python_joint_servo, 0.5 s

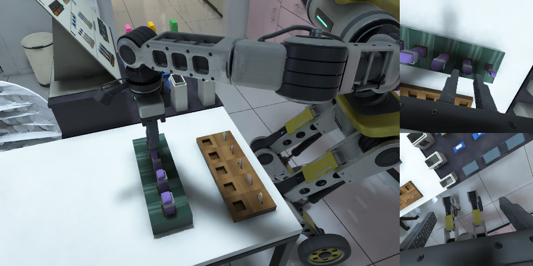R joints 145 26 -113 88 -42 98 -125, 388 -111 331, 0 0 -100, 0 -100 0, 110. L joints 111 37 -115 74 -71 83 -130, 541 249 108, 0 0 -100, 31 -95 0, 27. Torso joints 246. Base. Camera 440 732 541, -1 -75 -67, -100 2 -1
right.servo_j([2.532, 0.451, -1.971, 1.533, -0.737, 1.704, -2.180])
right.gripper.move(0.110)
left.servo_j([1.931, 0.639, -2.012, 1.283, -1.233, 1.446, -2.269])
left.gripper.move(0.027)
torso.move(0.246)
base.move(0.000, 0.000, 0.000)

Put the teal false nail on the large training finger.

right.servo_j([2.532, 0.452, -1.972, 1.536, -0.738, 1.702, -2.179])
left.servo_j([2.077, 0.743, -2.083, 1.702, -1.218, 1.379, -1.347])
left.gripper.move(0.015)
